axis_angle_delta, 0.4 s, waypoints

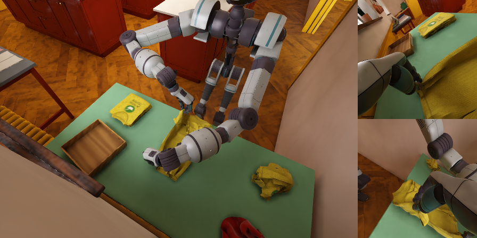R 495 -78 140, 1 1 -100, 0 100 1, 0, tips 21 43 155, 30 61 154, 5 65 155. L 852 -80 50, 0 0 -100, 0 100 0, 0, tips 22 -45 154, 30 -63 155, 6 -60 154. Base. Camera 1106 192 974, -51 -26 -82, -48 87 2

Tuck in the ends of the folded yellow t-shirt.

right position: 0.0 0.8 -0.1; thumb: 0.2 2.3 -0.7; index: 0.0 -0.8 -0.4; middle: 0.1 -0.7 -0.3
left position: 0.0 0.2 -0.1; thumb: 0.1 -1.7 -0.6; index: -0.1 1.2 -0.4; middle: 0.0 0.3 -0.2
